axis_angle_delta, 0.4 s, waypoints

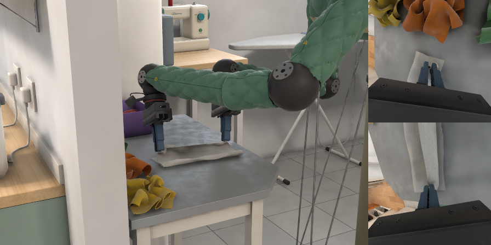R 491 4 39, 18 50 -85, 18 -86 -47, 2. L 704 29 40, 4 48 -88, 18 -87 -47, 8. Base. Camera 1019 1442 560, -25 -92 -30, -96 27 -2

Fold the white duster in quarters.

right position: -0.5 2.3 3.0; rotation: -0.03 0.83 0.55 0.1; gripper: 0.0
left position: -0.3 2.5 3.0; gripper: 0.7
base: 0.0 0.0 0.0
